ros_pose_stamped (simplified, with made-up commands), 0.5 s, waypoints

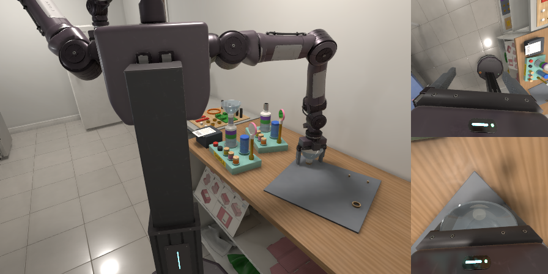R 203 -635 23, 0 0 -100, 0 -100 0, 101. L 483 251 506, 0 0 -100, 0 -100 0, 110. Base. Camera -729 -56 662, 89 -9 -44, -12 -99 -5
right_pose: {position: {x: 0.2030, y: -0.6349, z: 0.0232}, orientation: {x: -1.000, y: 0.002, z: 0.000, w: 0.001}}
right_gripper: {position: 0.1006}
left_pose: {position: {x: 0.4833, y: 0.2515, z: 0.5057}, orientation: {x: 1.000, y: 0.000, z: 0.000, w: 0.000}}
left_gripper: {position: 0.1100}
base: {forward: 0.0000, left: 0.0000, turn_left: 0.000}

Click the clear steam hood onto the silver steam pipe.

right_pose: {position: {x: 0.2309, y: -0.6435, z: 0.0720}, orientation: {x: -1.000, y: 0.002, z: 0.000, w: 0.001}}
right_gripper: {position: 0.0963}
left_pose: {position: {x: 0.4832, y: 0.2518, z: 0.5056}, orientation: {x: 1.000, y: 0.000, z: 0.000, w: 0.000}}
